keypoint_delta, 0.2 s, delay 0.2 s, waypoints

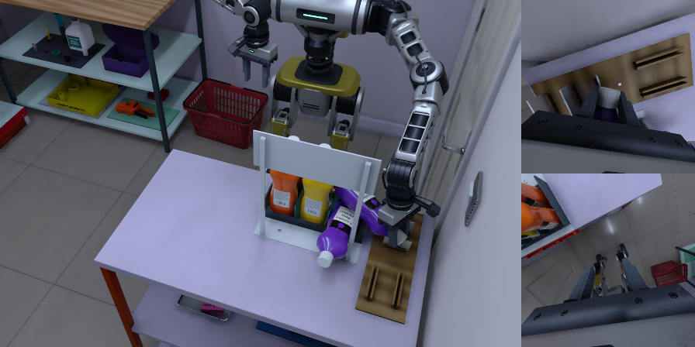R -13 840 1200, -1 100 -1, -85 0 52, 50. L 357 1042 784, 13 98 -16, -77 0 -63, 33. Base. Camera 1103, 0 72 70, 100 0 0

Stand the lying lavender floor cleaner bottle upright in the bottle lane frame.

R500500500500500500500500500 L502491498504500503496500498
